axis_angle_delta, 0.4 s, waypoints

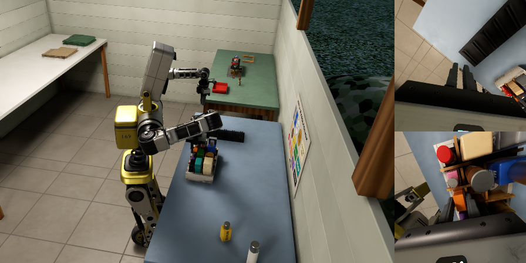R 300 72 81, 0 0 -100, 96 -28 0, 28. L 389 460 196, 0 0 -100, 25 -97 1, 13. Base. Camera 86 -1414 1189, 12 83 -54, 99 -12 5

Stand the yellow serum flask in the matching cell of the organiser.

right position: 0.0 0.0 1.3
base: 0.0 0.0 0.0
